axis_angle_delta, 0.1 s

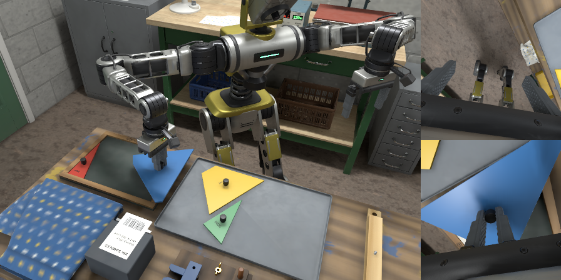R 286 -454 930, 2 0 -100, 52 -85 1, 17. L 452 113 1091, 0 0 -100, 0 -100 0, 110. Base. Camera 1020 -606 1627, -71 31 -63, 39 92 1

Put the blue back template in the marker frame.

right position: -4.5 -3.1 0.0; rotation: 0.00 0.00 -1.00 9.0; gripper: 0.8
left position: 0.0 0.0 0.0
base: 0.0 0.0 0.0
